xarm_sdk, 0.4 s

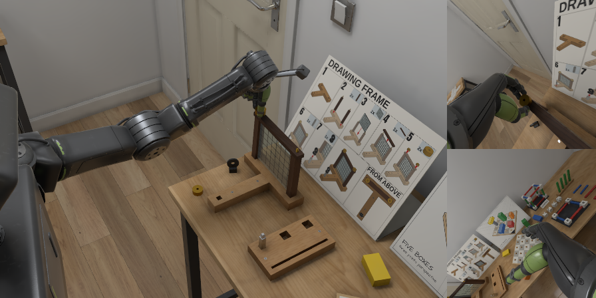R 470 -268 349, 46 81 -37, 78 -57 -27, 96, tips 15 -12 123, 21 106 124, 4 106 125, -13 107 122, -28 104 102. L 638 461 201, 1 0 -100, -29 -96 0, 22, tips 15 -29 124, 24 -68 125, 6 -65 125, -10 -40 64, -21 -39 58. Base. Camera 199 -535 1052, 24 70 -68, 94 -33 -1
right.set_servo_cartesian([470.5, -268.1, 348.5, -144.1, -63.1, 21.1])
right.set_gripper_position(850)
right.move_thumb(14.9, -12.0, 123.1)
right.move_index(21.1, 105.6, 124.2)
right.move_middle(3.9, 106.3, 125.3)
right.move_ring(-12.5, 106.7, 121.6)
right.move_little(-28.1, 104.4, 102.2)
left.set_servo_cartesian([638.4, 460.6, 200.6, 179.9, -0.4, -16.6])
left.set_gripper_position(197)
left.move_thumb(14.8, -29.1, 123.9)
left.move_index(23.8, -67.8, 125.4)
left.move_middle(6.2, -64.8, 125.0)
left.move_ring(-9.6, -40.4, 63.7)
left.move_little(-21.3, -39.0, 57.9)
base.move(0.0, 0.0, 0.0)

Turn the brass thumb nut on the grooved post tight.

right.set_servo_cartesian([469.3, -266.5, 349.4, -144.3, -63.1, 21.4])
left.set_servo_cartesian([636.5, 462.6, 200.2, 179.9, -0.2, -65.4])
left.set_gripper_position(59)
left.move_thumb(16.7, -43.2, 119.9)
left.move_index(22.9, -58.9, 122.5)
left.move_middle(6.2, -58.4, 122.8)
left.move_ring(-9.6, -40.4, 60.7)
left.move_little(-20.3, -40.0, 54.9)
